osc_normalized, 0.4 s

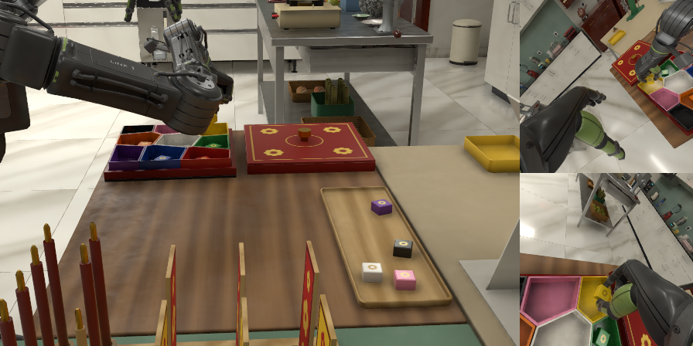R 535 60 75, 1 0 -100, 88 47 1, 14, tips 15 26 124, 15 65 125, 6 44 68, -10 41 61, -22 40 55. L 500 275 275, 1 0 -100, -82 57 0, 96, tips 15 12 123, 21 -106 124, 4 -106 125, -13 -107 122, -28 -104 102. Base. Camera -118 -1213 495, 49 79 -37, 85 -53 -1

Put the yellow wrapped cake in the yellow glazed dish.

[0.019, 0.000, -0.181, -0.013, 0.009, 0.000, 1.00, 0.000, 0.000, 0.000, 0.000, 0.000, 0.000, 0.000, 0.000, 0.000, 0.000, 0.000, 0.000, 0.000, 0.000, 0.000, 0.000, 0.000, 0.000, 0.000, 0.000, 0.000, -1.00, 0.000, 0.000, 0.000, 0.000, 0.000, 0.000, 0.000, 0.000, 0.000, 0.000, 0.000, 0.000, 0.000, 0.000, 0.000, 0.000, 0.000, 0.000]
